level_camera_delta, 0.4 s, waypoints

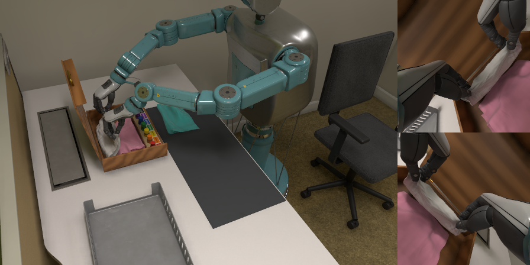R -337 849 1099, -12 99 -7, -82 -13 -56, 0, tips 16 39 125, 21 51 126, 8 50 126. L -274 848 964, -13 99 -5, 95 14 27, 0, tips 14 -39 125, 21 -49 125, 3 -46 125. Base. Camera 955, 3 65 76, 100 -5 0

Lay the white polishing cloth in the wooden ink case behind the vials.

R536536517514500480501t504536482i498479489m497488493 L535536517507500476500t505466483i497522489m502511494 B500500500
